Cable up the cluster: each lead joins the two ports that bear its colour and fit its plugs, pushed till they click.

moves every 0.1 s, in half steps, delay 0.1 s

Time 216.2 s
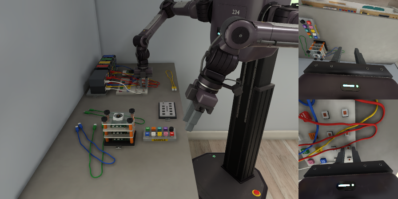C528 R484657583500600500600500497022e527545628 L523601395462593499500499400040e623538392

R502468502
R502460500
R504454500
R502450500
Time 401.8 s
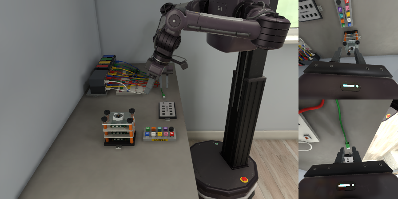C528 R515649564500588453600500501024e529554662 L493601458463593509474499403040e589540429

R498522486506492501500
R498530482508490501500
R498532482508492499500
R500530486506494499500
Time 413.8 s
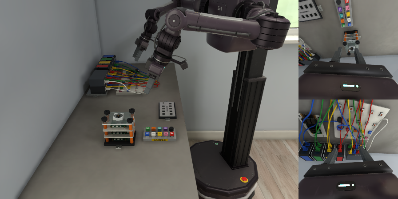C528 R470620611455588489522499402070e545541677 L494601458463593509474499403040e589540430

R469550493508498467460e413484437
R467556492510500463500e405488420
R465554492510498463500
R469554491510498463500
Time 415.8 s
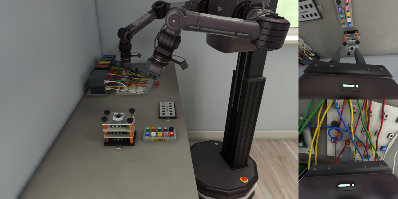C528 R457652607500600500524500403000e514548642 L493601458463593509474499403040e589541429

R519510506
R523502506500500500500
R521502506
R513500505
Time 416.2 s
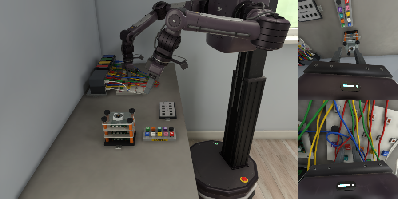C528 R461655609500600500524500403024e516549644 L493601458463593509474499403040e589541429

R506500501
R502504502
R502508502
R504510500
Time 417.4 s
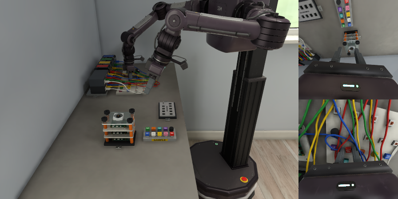C528 R461657609500600500524500403024e516550644 L493601458463593509474499403040e589540429

hold
hold
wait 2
R502500502500488500500
R502500502500474500500
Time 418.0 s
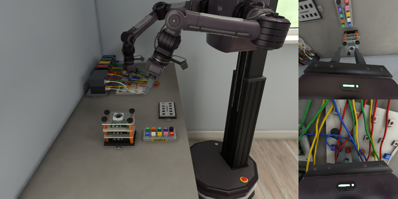C528 R461657609500600500524500403017e516550644 L493601458463593509474499403040e589540429

R502500502500460500500
R502500502500448500500
R502500502500440500500
R502500502500436502500e493488489
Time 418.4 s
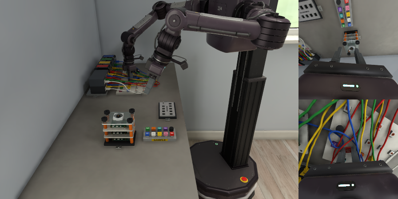C528 R461657609500600500551500414017e515549644 L493601458463593509474499403040e589540429

R504500502500436502500
R504500502500436500500
R502500502502436500500
R502500502502436500500
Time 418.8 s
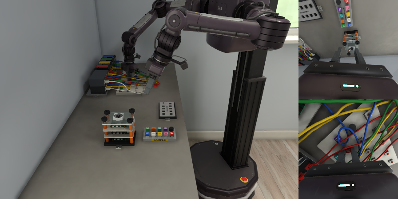C528 R461657609500600500586500448017e515546643 L493601458463593509474499403040e589540429

R502500502500436500500e495502490
R504500502500436500500e502508498
R502500502500436500500
R502500502500436500500e497504492
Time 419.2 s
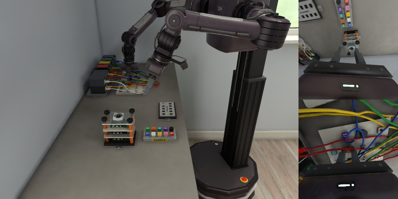C528 R461657609500600500600500501017e514545642 L493601458463593509474499403040e589540429

R502500502500436500500
R502500502500436500500e499504494
R502500502500436502500
R502500502500436500500e497504492
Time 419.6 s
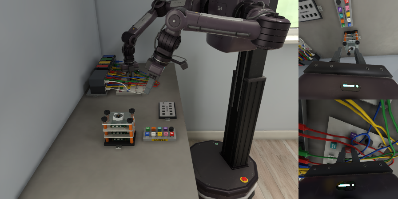C528 R461657609500600500590500543017e514545642 L493601458463593509474499403040e589541429

R502500502500436500500
R502500502500436500500e499506494
R502500502500436500500
R502500502500438502500e498506496
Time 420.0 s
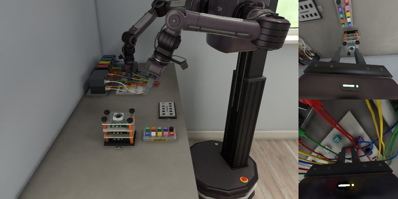C528 R461657609500600500554500584017e514545642 L493601458463593509474499403040e589541429

R502500502500440502500
R502500502500444500500e495506492
R502500502500458500500
R502500502500472500510
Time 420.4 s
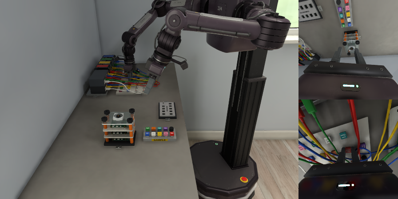C528 R461657609500600500517500599017e514545642 L494601458463593509474499403040e589540429

R502500502500486500506e497508494
hold
hold
hold
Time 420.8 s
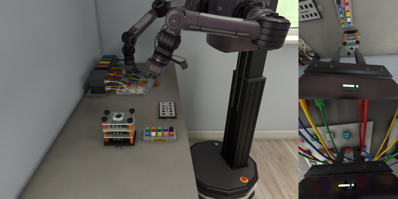C528 R462658609500600500504500600027e514546642 L493601458463593509474499403040e589540429

hold
R502494500
R502480500
R502462502
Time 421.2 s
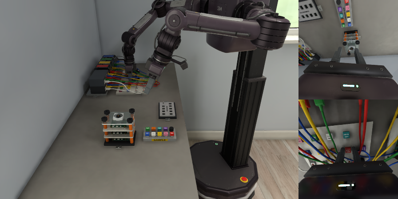C528 R462657609500600500504500600023e515545643 L493601458463593509474499403040e589540429

R502452502
R502448500500500500476
R502446500
R502448502500504500500
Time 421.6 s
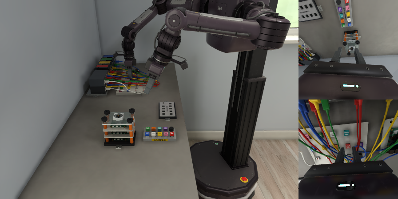C528 R461646609500600500504500600023e516539646 L493601458463593509474499403040e589540429

R501462506500518500500
R499480510500532500500
R497492512500538500500
R498498514500540500500
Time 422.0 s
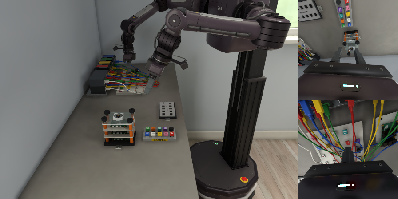C528 R461640610499600500517500599000e517538648 L493601458463593509474499403040e589540429

R498500514500540500500
R498500514500540500500
R497498512500540500500
R499498512500542500500
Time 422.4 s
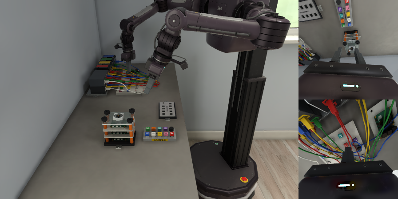C528 R460640613500600500546500589000e518539649 L493601458463593509474499403040e589540429

R500498514500542500500e498500498
R497500512500540500500
R495498513500540500500
R497500512500540500500
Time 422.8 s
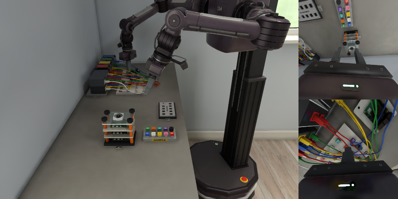C528 R459640616500600500572500569000e518540650 L493601458463593509474499403040e589541429

R497498512500540500500
R500500514500540500500
R500498514500540500500
R498498514500540500500
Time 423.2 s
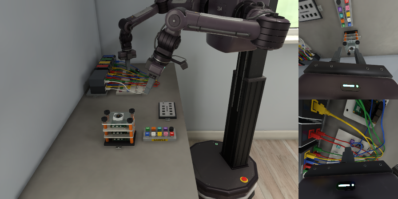C528 R458640618500600500590500544000e519542651 L493601458463593509474499403040e589541429

R497498512500540502500
R499500512500540500500
R499506510498536500500
R499514508500530500500
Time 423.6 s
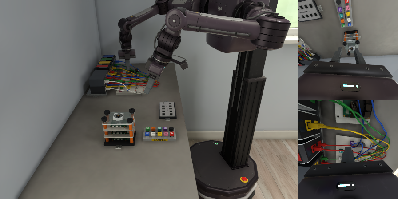C528 R457640621500600500599500514000e519543652 L493601458463593509474499403040e589541429

R501526506500518500500
R500536502
R502540502
R502532500
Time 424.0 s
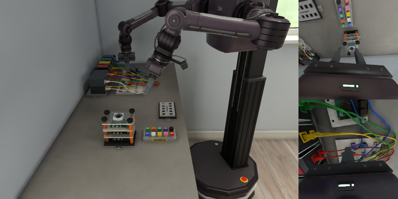C528 R456647622500600500600500499000e519548650 L493601458463593509474499403040e589541429

R502516500
R504504500
hold
hold
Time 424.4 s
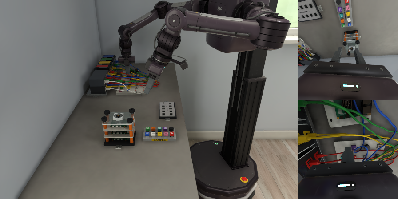C528 R456650622500600500600500499000e518549650 L493601458463593509474499403040e589541429

R502508502
R500518502
R500520500
R502520498
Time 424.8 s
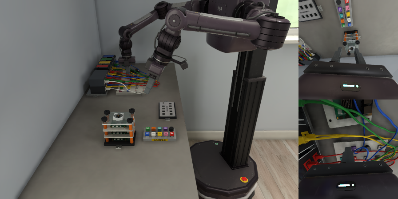C528 R456653623500600500600500499000e518551649 L493601458463593509474499403040e589541429

R502520500500502500500
R502516502500504500500
R504510504500520500500e495504489
R507502505500538500500
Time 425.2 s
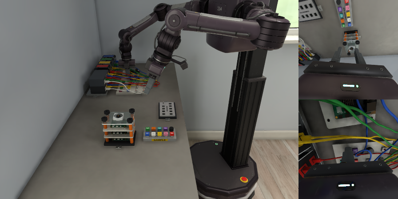C528 R456657622500600500600500496000e517553647 L493601458463593509474499403040e589540429

R507498505500544502500
R509500507500546500500
R509498507500546500500
R507498505500546500500
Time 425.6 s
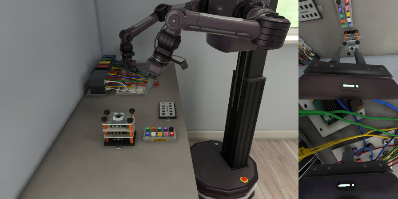C528 R457658624500600500593500462000e519554649 L493601458463593509474499403040e589540429

R507498505500546500500
R509498505500544500500
R509498505500544500500
R506498503500546500500
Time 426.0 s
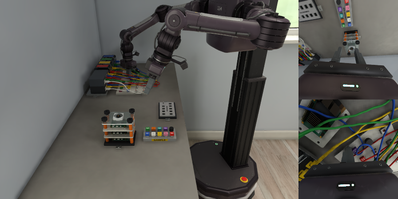C528 R458658625500600500574500433000e520556651 L493601458463593509474499403040e589540429

R508498503500546500500
R508498503500546500500
R508498503500546500500
R510500503500546500500e500502500
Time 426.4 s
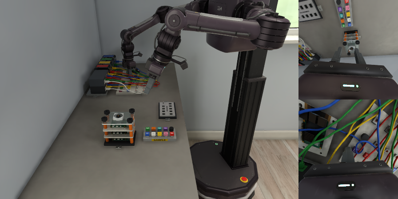C528 R459657625500600500550500413000e521557652 L493601458463593509474499403040e589540429

R510500503500544500500
R508496501500544502500
R508498501500546500500
R508498501500546500500
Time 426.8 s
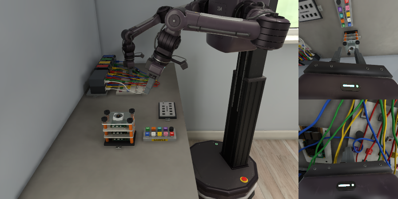C528 R461657626500600501517501401000e523558654 L493601458463593509474499403040e589541429

R510500501500546500500
R508498499498542500500
R506498499500526500500
R504498502
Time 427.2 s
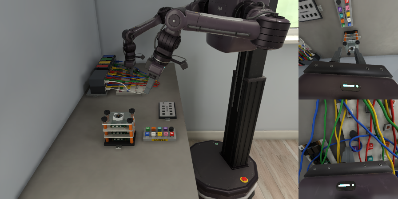C528 R462657626500600500480500402000e524559655 L493601458463593509474499403040e589541429

R502490504
R503478506
R502464504
R502452502
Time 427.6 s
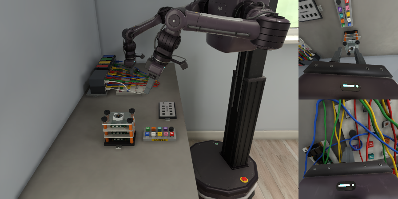C528 R462655627500600501479501402000e524558656 L493601458463593509474499403040e589541429

R502444502
R502444500500500500540e498474504
R502444498500500502540e496468504
R506444495500498502540e496466504
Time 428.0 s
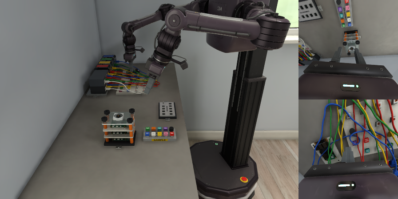C528 R462644627500600501479500402000e525554659 L493601458463593509474499403040e589541429

R512444481501494506540e501462508
R518448466501488510540e507462511
R523450455502484514540e507468511
R525452451502484516534e505478510
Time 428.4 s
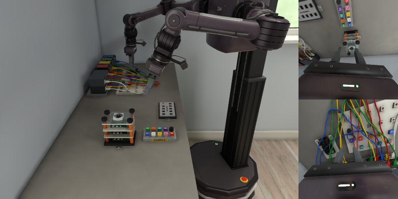C528 R464632623495600501484500401036e527545662 L493601458463593509474499403040e589540429

R527452449502482516500
R523454451502482514500
R520462462499486512500
R515472472499490508500e500486498
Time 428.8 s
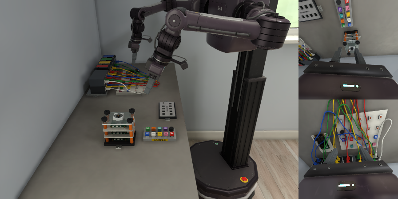C528 R469622612483599501497501400070e530541665 L493601458463593509474499403040e589540429

R508484485500496504500
hold
hold
hold
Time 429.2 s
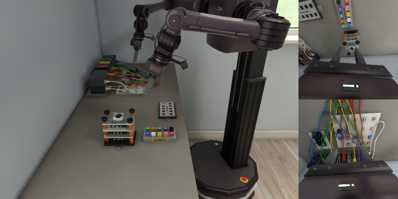C528 R471618608479598500501501400070e530539665 L493601458463593509474499403040e589541429

hold
hold
R499504506500488498460
R493512511500474496460
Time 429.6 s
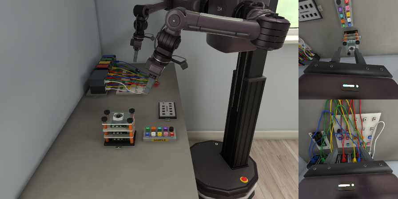C528 R471618608479598500502501400070e530539665 L493601458463593509474499403040e589541429

R489518513500464496460
R488520515502458496500
R486520518502456496460
R486520516501454494460
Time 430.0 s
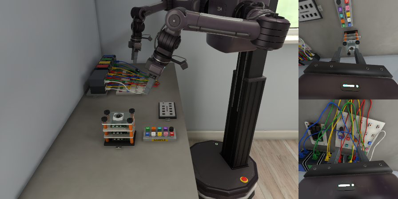C528 R468623611484599495531500405046e531541666 L493601458463593509474499403040e589541429

R488520515503454494461
R486520516504454496500
R486520516504456496500e482498478
R488520515504456496500e480494478
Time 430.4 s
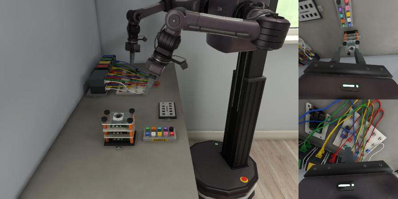C528 R464628615492599493565500424000e528541663 L493601458463593509474499403040e589541429

R488518517506454497500
R488520517506454497500
R486520516506456497500
R486520516506456497500
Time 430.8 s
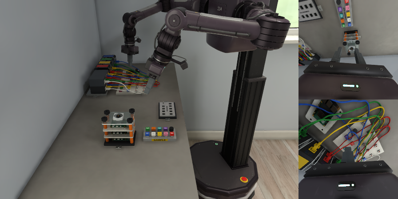C528 R461632618496600494585500447000e525541660 L493601458463593509474499403040e589541429

R488520515506454497500
R488522517506454499500
R488528515506460499500
R491536513506466499500
